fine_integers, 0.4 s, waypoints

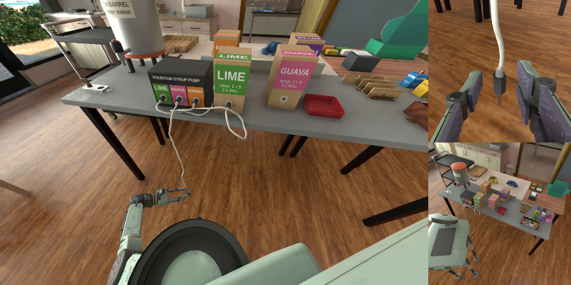R 635 36 283, 4 -95 -31, -100 -4 -1, 39. Base. Camera 231 -26 1138, 64 -22 -74, -32 -95 0
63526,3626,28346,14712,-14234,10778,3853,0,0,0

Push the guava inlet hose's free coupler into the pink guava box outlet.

63612,1335,27322,14763,-14309,10752,3029,18,-7,-4
